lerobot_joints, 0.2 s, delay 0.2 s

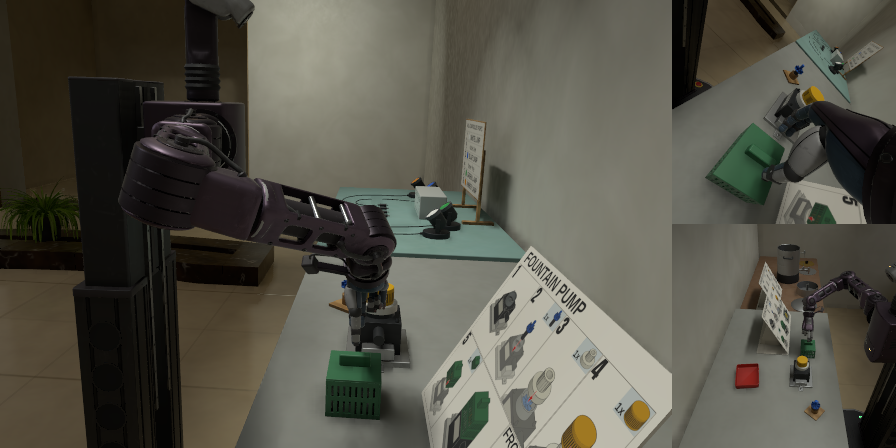R joints 87 83 -106 115 117 -55 -70, 351 -256 125, 1 0 -100, 4 100 0, 53, tips 12 5 105, 19 70 106, 5 71 106, -9 35 50, -19 34 46. Torso joints 684. Base. Camera 328 -1035 473, -2 97 -23, 100 2 3
{"j1.pos": 87.2, "j2.pos": 82.9, "j3.pos": -105.9, "j4.pos": 115.2, "j5.pos": 117.4, "j6.pos": -54.9, "j7.pos": -70.2, "grip.pos": 66, "thumb_x.pos": 12.3, "thumb_y.pos": 4.5, "thumb_z.pos": 104.7, "index_x.pos": 19.4, "index_y.pos": 69.8, "index_z.pos": 105.8, "middle_x.pos": 5.3, "middle_y.pos": 71.2, "middle_z.pos": 105.5, "ring_x.pos": -8.7, "ring_y.pos": 34.8, "ring_z.pos": 49.8, "little_x.pos": -18.7, "little_y.pos": 34.4, "little_z.pos": 45.6, "t1.pos": 683.6, "forward.pos": 0.0, "left.pos": 0.0, "turn_left.pos": 0.0}

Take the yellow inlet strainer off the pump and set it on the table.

{"j1.pos": 90.8, "j2.pos": 77.9, "j3.pos": -102.2, "j4.pos": 126.5, "j5.pos": 102.5, "j6.pos": -48.0, "j7.pos": -33.7, "grip.pos": 89, "thumb_x.pos": 12.4, "thumb_y.pos": -2.4, "thumb_z.pos": 104.6, "index_x.pos": 19.4, "index_y.pos": 81.6, "index_z.pos": 105.5, "middle_x.pos": 5.3, "middle_y.pos": 81.0, "middle_z.pos": 105.2, "ring_x.pos": -8.7, "ring_y.pos": 33.8, "ring_z.pos": 55.1, "little_x.pos": -17.7, "little_y.pos": 32.3, "little_z.pos": 49.0, "t1.pos": 683.6, "forward.pos": 0.1, "left.pos": 0.0, "turn_left.pos": 0.0}
